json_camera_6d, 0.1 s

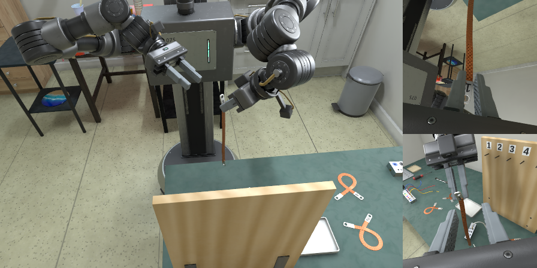R -26 -140 724, 72 67 -19, -63 50 -59, 35. L 69 -75 719, -52 26 81, -65 50 -58, 13. Base. Camera 849, -5 -70 -71
{"right": {"position": [-0.026, -0.140, 0.724], "rotation": [0.302, -0.547, -0.781, -0.629, 0.501, -0.594], "gripper": 0.035}, "left": {"position": [0.069, -0.075, 0.719], "rotation": [0.553, 0.828, 0.092, -0.647, 0.496, -0.578], "gripper": 0.013}, "base": [0.000, 0.000, 0.000]}

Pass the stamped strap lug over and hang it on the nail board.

{"right": {"position": [-0.011, -0.127, 0.720], "rotation": [0.301, -0.549, -0.779, -0.629, 0.500, -0.595], "gripper": 0.035}, "left": {"position": [0.045, -0.083, 0.709], "rotation": [0.496, 0.847, 0.193, -0.632, 0.505, -0.588], "gripper": 0.009}, "base": [0.000, 0.000, 0.000]}
